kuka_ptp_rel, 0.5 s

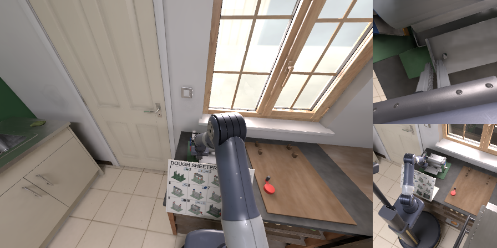R joints -15 54 82 -5 35 17, 575 131 74, 18 0 -98, 4 -100 1, 10. Torso joints 559. Base. Camera 28 163 798, 78 8 -61, 10 -99 0

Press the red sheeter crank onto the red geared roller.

PTP_REL {A1 6.79, A2 -4.80, A3 0.61, A4 5.93, A5 6.90, A6 -14.94}
